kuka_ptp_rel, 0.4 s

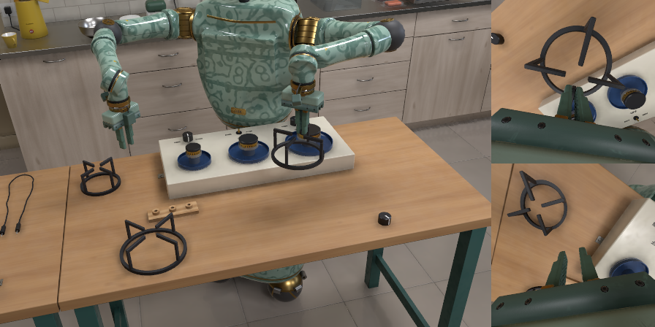R joints 105 30 -109 76 -107 94 -63, 563 -201 158, -1 0 -100, -98 20 1, 22. L joints 127 65 -119 114 134 -103 71, 420 327 226, -1 0 -100, -12 -99 0, 7. Torso joints 354. Base. Camera 1698 717 947, -77 -35 -53, -39 92 -4

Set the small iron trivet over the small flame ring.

R: PTP_REL {A1 -4.50, A2 -0.52, A3 -1.17, A4 -15.91, A5 2.14, A6 -2.26, A7 -15.11}
L: PTP_REL {A1 0.48, A2 -8.58, A3 1.80, A4 11.90, A5 -1.22, A6 6.84, A7 15.67}
L: GRIP(0.0)
